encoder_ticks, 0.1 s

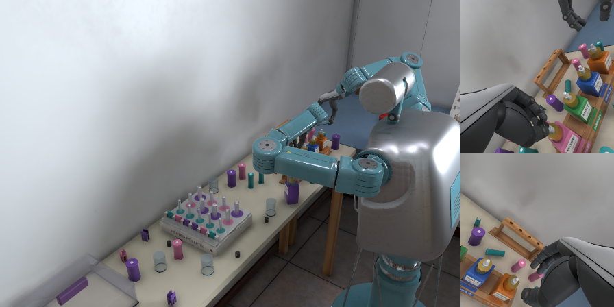R joints 148 61 -113 136 79 -81 83, 461 -243 998, 0 0 -100, 99 -17 0, 36, tips 15 21 124, 24 73 126, 6 72 125. L joints 107 22 -80 121 59 -88 76, 474 -9 955, 4 -2 -100, -92 38 -5, 6, tips 16 -36 124, 24 -57 125, 7 -57 125. Torso joints 188. Base. Camera -222 1298 1784, 53 -68 -50, -79 -61 -2
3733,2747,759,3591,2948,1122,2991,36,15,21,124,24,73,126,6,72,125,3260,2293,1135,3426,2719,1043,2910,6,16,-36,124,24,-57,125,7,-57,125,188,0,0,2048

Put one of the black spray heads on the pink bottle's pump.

3733,2746,759,3591,2948,1122,2991,36,14,21,124,24,73,126,6,72,125,3255,2294,1131,3428,2712,1046,2911,0,17,-57,115,22,-46,120,5,-47,120,188,0,0,2048
